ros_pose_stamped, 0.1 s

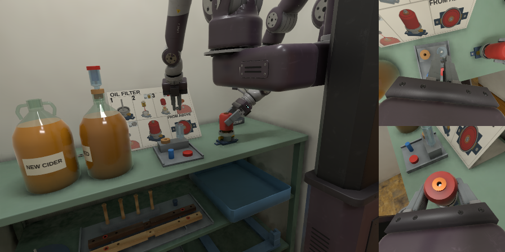R 418 -43 109, 27 73 -63, 94 -34 1, 66. L 447 184 202, 38 -17 -91, -41 -91 0, 12. Base. Camera -354 499 361, 87 -40 -28, -43 -90 -6
right_pose: {position: {x: 0.4181, y: -0.0427, z: 0.1094}, orientation: {x: -0.738, y: -0.520, z: -0.353, w: 0.245}}
right_gripper: {position: 0.0662}
left_pose: {position: {x: 0.4468, y: 0.1837, z: 0.2016}, orientation: {x: 0.955, y: -0.204, z: 0.208, w: 0.044}}
left_gripper: {position: 0.0125}
base: {forward: 0.0000, left: 0.0000, turn_left: 0.000}

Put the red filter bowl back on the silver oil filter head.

right_pose: {position: {x: 0.4181, y: -0.0430, z: 0.1045}, orientation: {x: -0.738, y: -0.520, z: -0.353, w: 0.246}}
right_gripper: {position: 0.0573}
left_pose: {position: {x: 0.4468, y: 0.1838, z: 0.2017}, orientation: {x: 0.955, y: -0.204, z: 0.209, w: 0.044}}
left_gripper: {position: 0.0087}
